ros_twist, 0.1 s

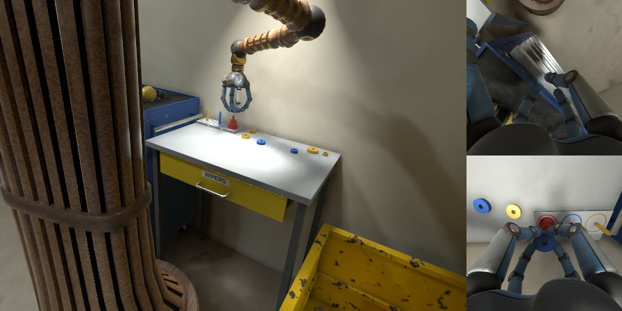R 695 -187 984, 0 0 -100, 87 50 0, 44, tips 0 -21 178, 21 0 178, 0 43 178, -42 0 178. L 398 339 1033, 0 0 -100, -99 14 0, 20, tips 0 14 179, 140 0 161, 0 -26 179, -45 0 179. Base. Camera -623 -560 1342, 88 24 -41, 30 -95 8

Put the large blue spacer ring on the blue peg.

right_twist: {linear: {x: 0.045, y: 0.163, z: -0.011}, angular: {x: 0.00, y: 0.00, z: 0.00}}
right_gripper: {position: 0.029}
right_thumb: {thumb_x: 0.000, thumb_y: 0.000, thumb_z: 0.000}
right_index: {index_x: 0.000, index_y: 0.000, index_z: 0.000}
right_middle: {middle_x: 0.000, middle_y: 0.000, middle_z: 0.000}
right_ring: {ring_x: 0.000, ring_y: 0.000, ring_z: 0.000}
left_twist: {linear: {x: 0.000, y: 0.000, z: 0.000}, angular: {x: 0.00, y: 0.00, z: 0.00}}
left_gripper: {position: 0.020}
left_thumb: {thumb_x: 0.000, thumb_y: 0.000, thumb_z: 0.000}
left_index: {index_x: 0.000, index_y: 0.000, index_z: 0.000}
left_middle: {middle_x: 0.000, middle_y: 0.000, middle_z: 0.000}
left_ring: {ring_x: 0.000, ring_y: 0.000, ring_z: 0.000}
cmd_vel: {linear: {x: 0.000, y: 0.000}, angular: {z: 0.00}}
